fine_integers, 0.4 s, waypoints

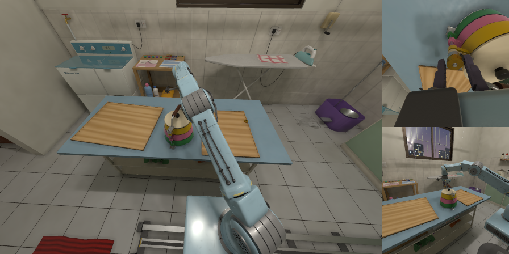R 683 264 183, 0 0 -100, -97 -26 0, 32. Base. Camera 19 188 675, 67 3 -74, 4 -100 0
68289,26398,18272,-24900,19129,-40,3242,0,0,0

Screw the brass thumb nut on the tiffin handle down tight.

67393,27443,18265,-30668,6666,-20,3241,-4,21,0
